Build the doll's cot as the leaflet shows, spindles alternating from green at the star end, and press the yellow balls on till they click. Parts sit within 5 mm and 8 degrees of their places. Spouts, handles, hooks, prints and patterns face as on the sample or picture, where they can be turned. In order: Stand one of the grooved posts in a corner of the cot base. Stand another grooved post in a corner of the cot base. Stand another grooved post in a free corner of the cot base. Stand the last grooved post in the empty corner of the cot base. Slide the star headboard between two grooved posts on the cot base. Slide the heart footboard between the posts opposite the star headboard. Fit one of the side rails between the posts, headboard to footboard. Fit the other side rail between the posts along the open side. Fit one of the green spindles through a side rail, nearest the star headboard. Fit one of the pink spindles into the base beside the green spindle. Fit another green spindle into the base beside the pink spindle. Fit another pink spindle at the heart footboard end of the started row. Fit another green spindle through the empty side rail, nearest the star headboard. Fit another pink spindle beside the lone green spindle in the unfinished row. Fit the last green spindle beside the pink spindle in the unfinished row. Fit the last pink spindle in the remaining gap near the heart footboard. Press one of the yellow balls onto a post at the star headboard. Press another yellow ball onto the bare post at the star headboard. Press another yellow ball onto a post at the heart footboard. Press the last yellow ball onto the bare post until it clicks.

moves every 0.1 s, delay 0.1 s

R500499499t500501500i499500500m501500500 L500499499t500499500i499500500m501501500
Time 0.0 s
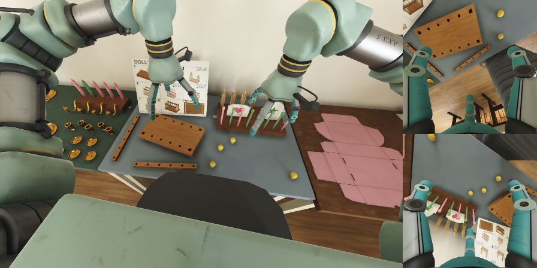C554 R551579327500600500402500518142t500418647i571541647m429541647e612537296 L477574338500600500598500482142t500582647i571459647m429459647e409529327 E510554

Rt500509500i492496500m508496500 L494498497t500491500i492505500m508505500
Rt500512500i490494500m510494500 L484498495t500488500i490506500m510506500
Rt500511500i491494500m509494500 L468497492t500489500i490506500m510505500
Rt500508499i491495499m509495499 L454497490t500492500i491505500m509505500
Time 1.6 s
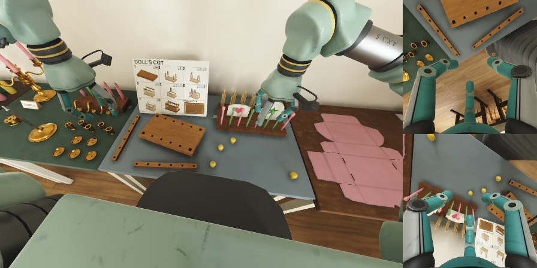C554 R552579327500600500402500518055t500457647i528516647m472516647e613537296 L423572328500600500598500482055t500543647i527484647m472484647e368535290 E510554

Rt500512500i490494500m510494500 Lt500487500m503502500
Rt500513500i495497500m505497500 Lt500495498i491505497m509505497
Rt500513500i496497500m504497500 Lt500482493i476514488m524514488
Rt500507500i498499499m502499499 Lt500495499i495503498m505503498
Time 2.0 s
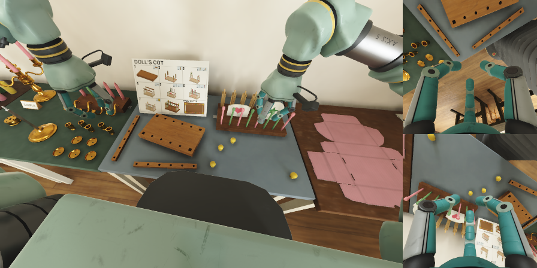C554 R552579327500600500402500518030t500473647i518511647m482511647e612537296 L423572328500600500598500482037t500530646i521488646m479488646e368535290 E510554

R501498497t500510495i484490491m516490491 L502497497t500485495i486508493m514508493
Rt500503499i497498499m503498499 Lt500506504i513492506m487492506
Rt500514494i484491491m516491491 Lt500506503
R501498498t500521489i478487483m522487483
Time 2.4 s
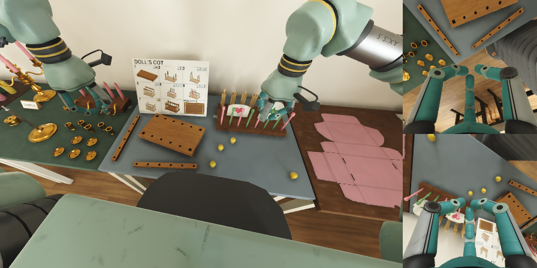C554 R552578327500600500402500518010t500482645i509505643m491505643e612537296 L423571327500600500598500482019t500521644i514492643m486492643e368535290 E510554

Rt500497502i506504503m494504503
Rt500491505i511508506m489508506
hold
B500502509
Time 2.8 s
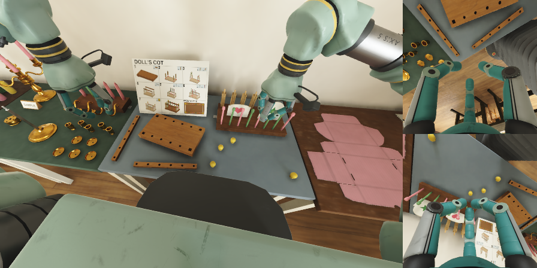C554 R552578327500600500402500518014t500483645i512507645m488507645e613536296 L423571327500600500598500482037t500527647i523486646m477487646e368535290 E510554

B500505525
B500509543
B500512557
B500515565
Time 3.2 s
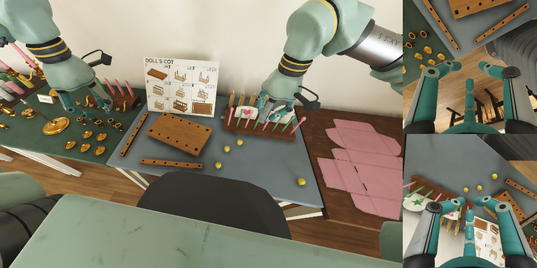C554 R551578327499600500402499518021t500481646i516509647m484509647e613536294 L423571327500600500598500482038t500527647i523486647m477487647e369535293 E510554

B500515567
B500513561
B500510549
B500507531
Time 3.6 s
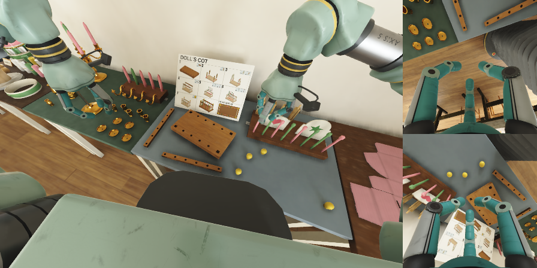C554 R552578326500600500402500518021t500481646i516509647m484509647e615536293 L424571327500600500598499482038t500527647i523486647m477487647e371535292 E510554

B500503515
B501503514
B502505528
B503509547
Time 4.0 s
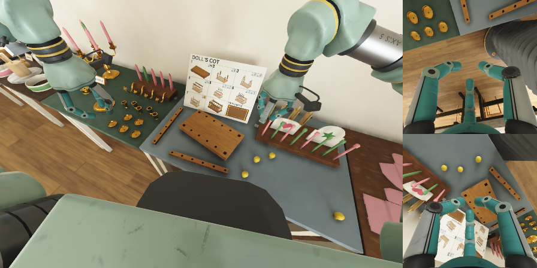C554 R552578327500600500402500518021t500481646i516509647m484509647e613536295 L424571327500600500598500482038t500527647i523486647m477487647e369535292 E510554

B504512561
B504514567
B504514566
B503512558
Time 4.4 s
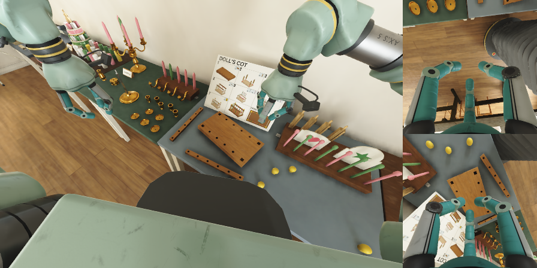C554 R552578326500600500402500518021t500481646i516509647m484509647e615536292 L423571327500600500598500482038t500527647i523486647m477487647e371535292 E510554

B503509545
B502505527
hold
hold
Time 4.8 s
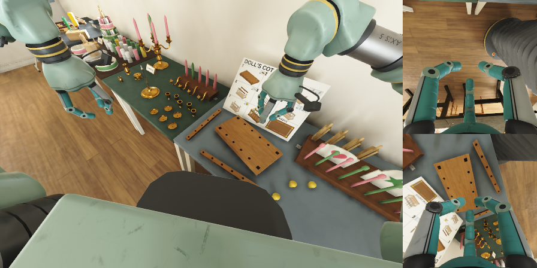C554 R552578326500600500402500518021t500481646i516509647m484509647e614536295 L424571327500600500598500482038t500527647i523486647m477487647e370535291 E510554

hold
hold
hold
E499500
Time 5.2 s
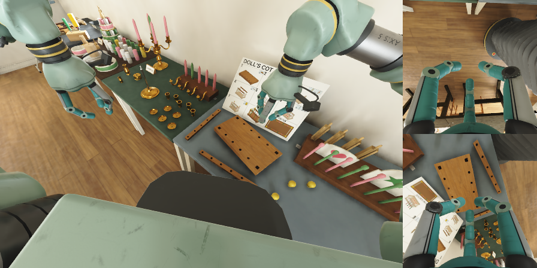C554 R551578327500600500402500518021t500481646i516509647m484509647e612536296 L423571327500600500598500482038t500527647i523486647m477487647e368535290 E510554

R501499499 E485500
E458501
E423501
E390502
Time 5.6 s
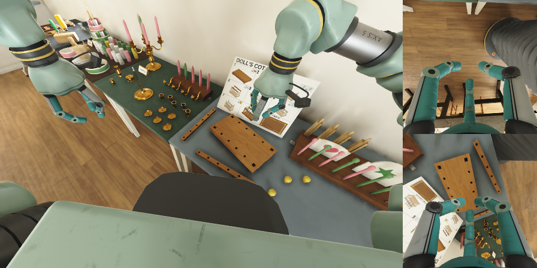C554 R544578331500600500401500510021t500481646i516509647m484509647e607536305 L416571321500600500600500490038t500527647i523486647m477487647e364535279 E505554

E367502
E357502
E363502
E383502
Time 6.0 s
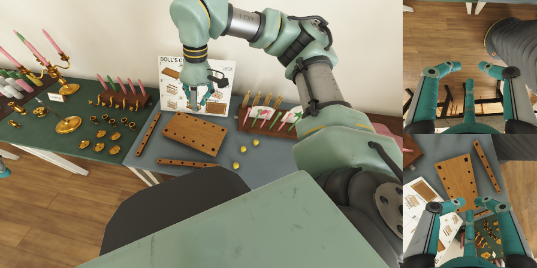C554 R489578340500600500409500459021t500481646i516509647m484509647e556536349 L383571267500600500591500542038t500527647i523486647m477487647e360535205 E475554

E416501
hold
hold
hold
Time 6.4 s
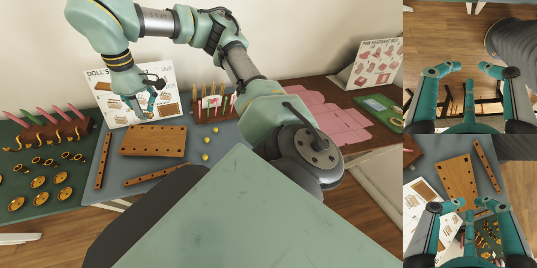C554 R453578330500600500429500430021t500481646i516509647m484509647e513536362 L379571225500600500571500570038t500527647i523486647m477487647e378535158 E455554

hold
hold
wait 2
R508501508500499500500
R515503517500498500500
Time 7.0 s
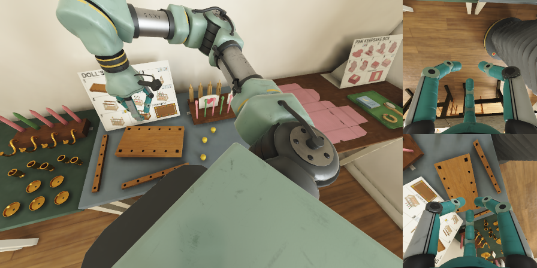C554 R452578329500600500430500429021t500481646i516509647m484509647e511536362 L379571223500600500570500571038t500527647i523486647m477487647e379535157 E454554

R525507531500494500500
R533509541500489500500
R538511549500486500500
R539511551500484500500
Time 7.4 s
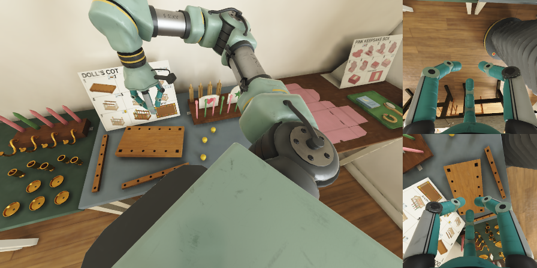C554 R460581340500600500437500423021t500481646i516509647m484509647e522537365 L379571223500600500570500571038t500527647i523486647m477487647e379535157 E454554

R539511551500484500500
R539511551500484500500
R539511551500485500500
R539512551501485500500
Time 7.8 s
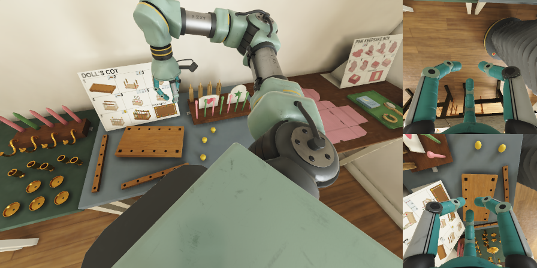C554 R474585359500600499453499412021t500481646i516509647m484509647e541538365 L379571223500600500570500571038t500527647i523486647m477487647e379535156 E454554

R539512551501484500500
R539512551501484500500
R539511551501484500500
R538511551501484500500
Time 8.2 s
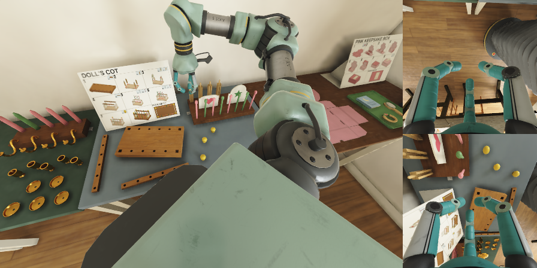C554 R488590378500600499471500404021t500481646i516509647m484509647e555540364 L379571223500600500570500571038t500527647i523486647m477487647e379535156 E454554

R538511550500484500500
R538511550500484500500
R539511550500484500500
R539511550501484500500
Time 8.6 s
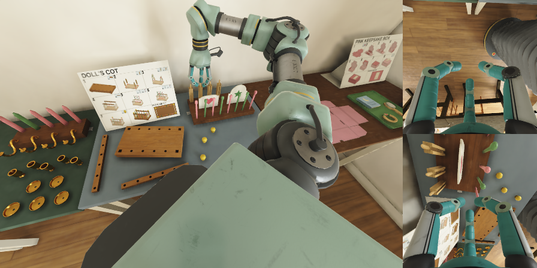C554 R501595396500600499490499400021t500481646i516509647m484509647e562542362 L379571223500600500570500571038t500527647i523486647m477487647e379535156 E454554

R539512550501484500500
R538513550501484500500
R537514549501484500500
R535514547501485500500
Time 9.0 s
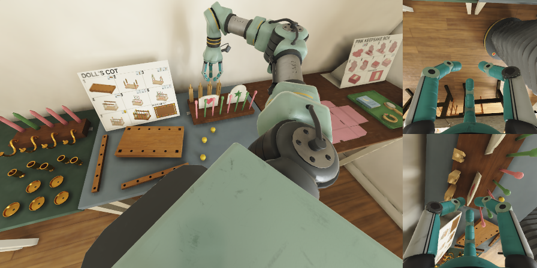C554 R515600415500600499510499400021t500481646i516509647m484509647e563543362 L379571223500600500570500571038t500527647i523486647m477487647e378535156 E454554

R530513539501488500500
R523512530501492500500
R515512519
R509512511501498500500
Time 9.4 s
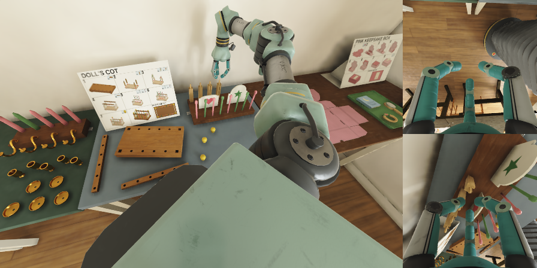C554 R526605428500600499523499403021t500481646i516509647m484509647e555545364 L379571223500600500570500571038t500527647i523486647m477487647e379535156 E454554

R504508504
R501503500
hold
hold
